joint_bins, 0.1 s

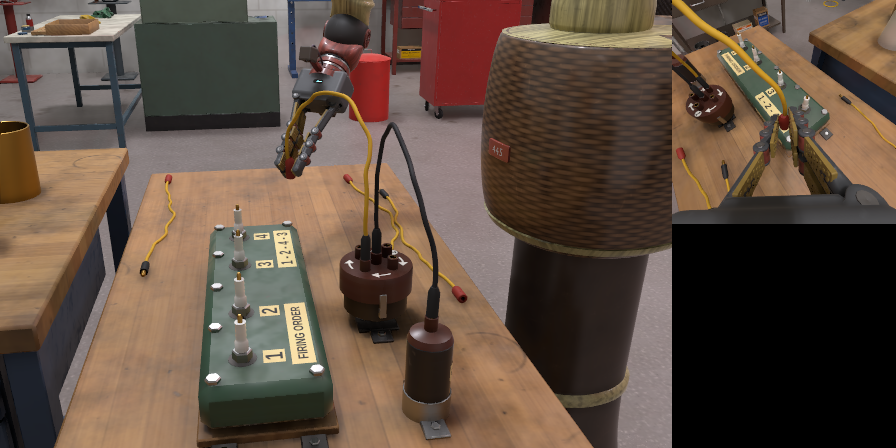R joints 34 24 58 88 93 46 14, 534 -101 182, 53 51 -67, 69 -72 -1, 14. Torso joints 465. Base. Camera 803 908 512, -30 -87 -39, -95 32 0

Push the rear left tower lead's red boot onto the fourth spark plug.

122 133 123 121 129 126 136 0 128 128 128 128
